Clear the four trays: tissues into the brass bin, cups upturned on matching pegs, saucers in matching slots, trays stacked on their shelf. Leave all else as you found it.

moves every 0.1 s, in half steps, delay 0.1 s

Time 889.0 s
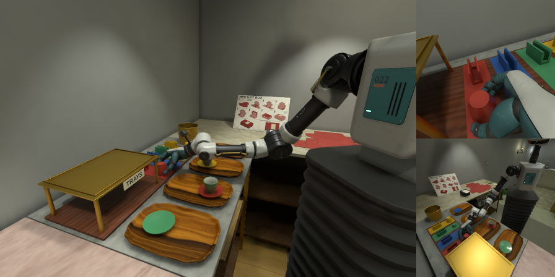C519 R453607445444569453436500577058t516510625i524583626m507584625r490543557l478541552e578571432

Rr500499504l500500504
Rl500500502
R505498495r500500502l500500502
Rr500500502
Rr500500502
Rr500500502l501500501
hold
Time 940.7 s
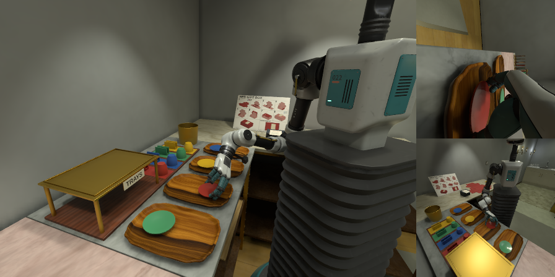C519 R507609410437575482522495403090t514495624i524602625m506598626r490540566l479539560e606581465

Rt502521502i499487502m500493500l501500497
Ri499487502r500500497
Rt502521501i499485502m500495500r500500497l501501497
Ri499484502
R503502496r500500497l500500498
R503498496t503521501r499500497l500500498
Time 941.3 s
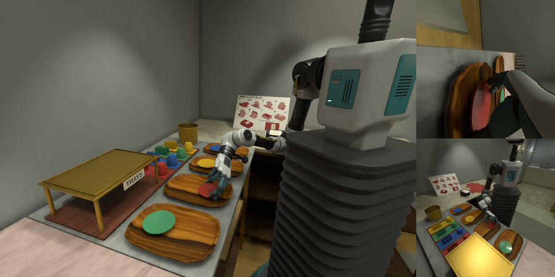C519 R507609410437575482522495403085t514498624i524601625m505594625r491540560l479540554e606581465

R503488496
R501472496
R501450496500500500500r500501499l500501499
R492432501496506497500
R479416507487514492500
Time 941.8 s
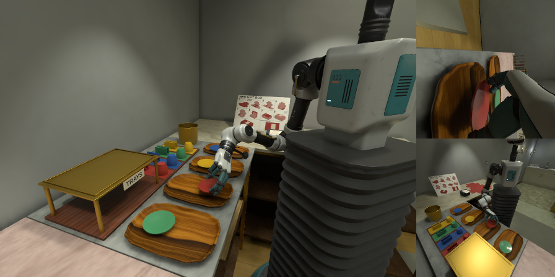C519 R506602410437576482521494402085t515498624i524601625m506594626r490541558l479540552e605581466

R464408515482520484500t501521501m501496500r500501499l500501499
R456402520477526481500
R450404522475528479500
R448410523473530479500r500501499
R443422527471534477500
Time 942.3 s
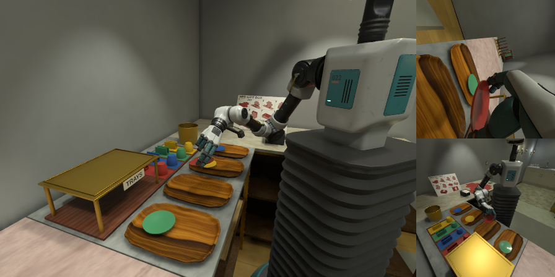C519 R496579416445581480499476403085t515498624i524601625m506594626r490542556l478542551e588571484

R439440532469538476500
R434460535466540472500
R426476538464542470500
R422490540462546469500
R423496542462546469500
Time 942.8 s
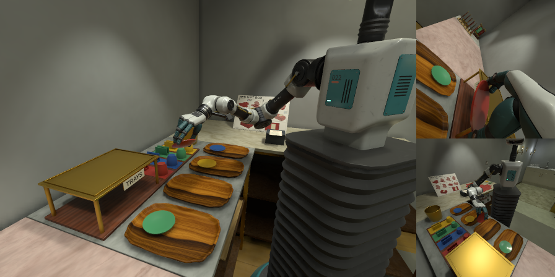C519 R478567426458586473459455421085t515498624i524601625m506594626r490542556l478542551e576557496

R423500542462546469500
R423500542462546469500
R425504542462548469500
R425506544462548469500
R425508544462546469500
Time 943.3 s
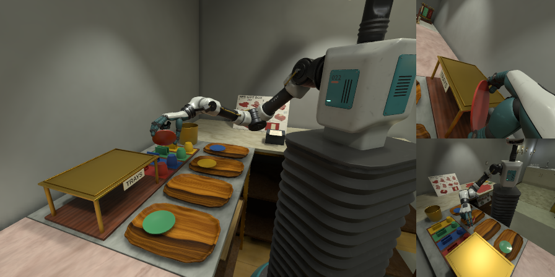C519 R458566437468585458421452462085t515498624i524601625m506594626r490542556l478542551e568559491

R425512544462546467500
R425522542462548467500
R427536541464548468500
R428550539464546468500t503520501i498484502r499501500
R432558539464544468500
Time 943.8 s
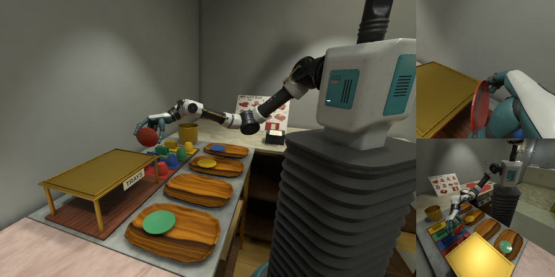C519 R437571448471577443405473512085t514498624i524601625m506594626r490542556l478542551e557560479

R447554529470536473500
R466540518480526482500
R487524506489516489500
R500510500
R506502497
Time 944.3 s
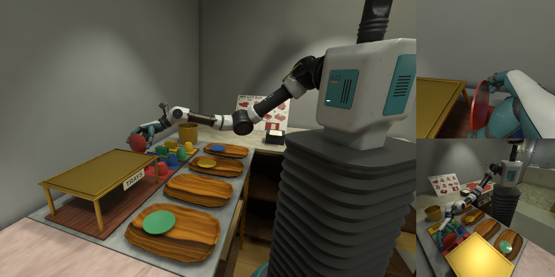C519 R426581454469569435408495538085t516497624i524601625m506594626r490543556l478542551e547557468

hold
hold
R505514495502498500500
R503528494500496500500
R505534493
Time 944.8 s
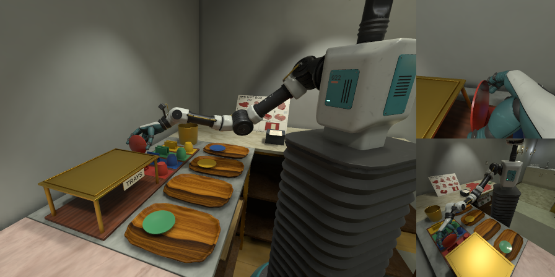C519 R425583454470570435408495538085t516497624i524601625m506594626r490543556l478542551e547557468

R507532495
R510530499t501520501
R510528499
R510526499
R510526499
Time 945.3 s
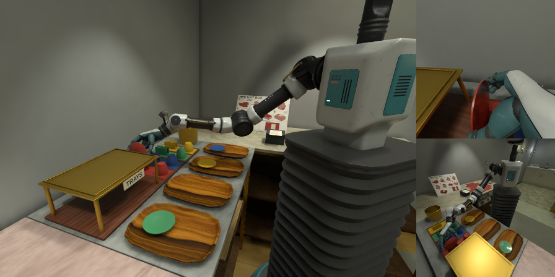C519 R425592454470569434407495537085t515497624i524601625m506594626r490543556l478542551e546557466

R510530501
R510528499
R512522497
R511514495
hold
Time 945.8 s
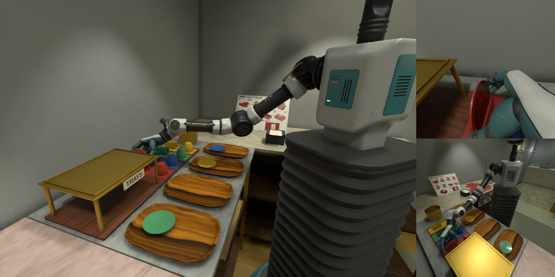C519 R425599455470569434407495537085t514498624i524601625m506594625r490543556l478542551e545557464

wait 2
R511496493t501510501i499492502m501498500
Rt501500500i500499500m500499500
Rt500498500i500502500m500502500
Rt500496500i500504500m500505500
Rt501492499m500513500r500499502l500499501
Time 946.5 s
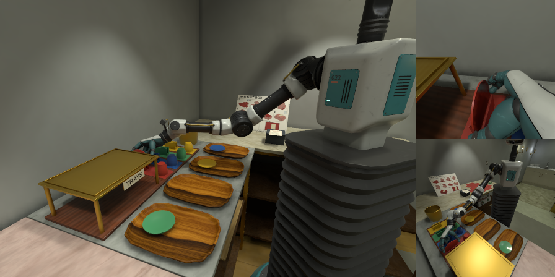C519 R425600455470569434407495537089t514495624i524604624m505595625r490543556l478542551e545557464

R511496495i500502500m501514500r500500504l500499504
Rm501510499r500499504l500499503
Rm501502500r501497504l501499505
Ri499500500m500498500r500498504
R512494500r500498503l501499504
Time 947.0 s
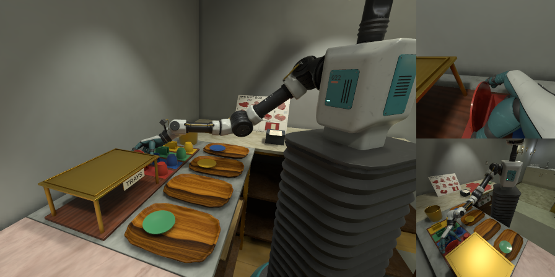C519 R425600455470569434407495537096t515487623i524606624m506609625r490540562l478540556e545557464

Rr500500502l500500502
R512494500m500499500r500500502
Ri501500500
Rr500500502l501500501
hold
R510492497
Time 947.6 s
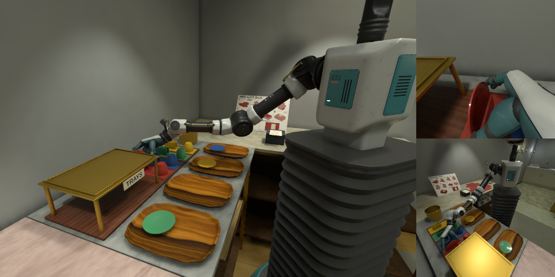C519 R426599455470569434407495537096t515487623i524605625m506606625r490540566l479539560e545557464

R510484497
R510470497
R510452497
R512438500504500500500
R522440515509500495500
